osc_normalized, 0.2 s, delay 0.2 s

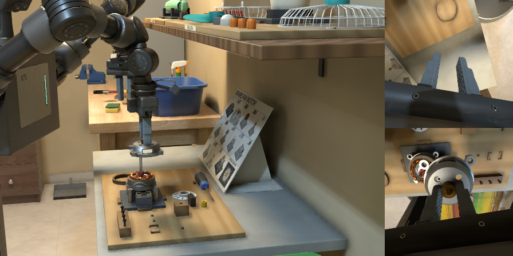R 497 -118 217, 0 0 -100, 48 -88 0, 23. L 365 171 281, 1 -1 -100, -95 31 -1, 27. Base. Camera 822 -1457 558, -14 96 -22, 99 14 -1

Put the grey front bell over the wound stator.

[-0.044, 0.094, -0.065, 0.005, 0.000, -0.012, 0.83, -0.005, 0.000, 0.001, 0.000, 0.000, 0.000, 0.52, 0.000, 0.000, 0.000]
